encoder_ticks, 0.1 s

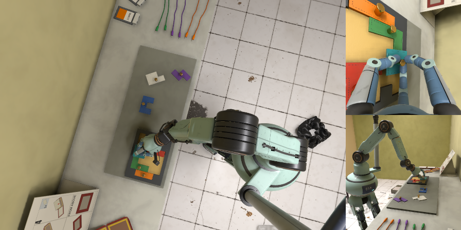R joints -30 36 119 -54 -36 76, 408 405 59, 25 74 -63, 92 3 39, 12, tips 0 -16 146, 10 5 146, -12 7 147. Torso joints 286. Camera 342 231 1023, 7 -7 -100, -75 -66 0
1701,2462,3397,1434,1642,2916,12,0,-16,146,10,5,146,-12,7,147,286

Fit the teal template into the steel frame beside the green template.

1695,2464,3405,1473,1642,2876,0,0,-12,144,7,4,144,-6,2,144,286
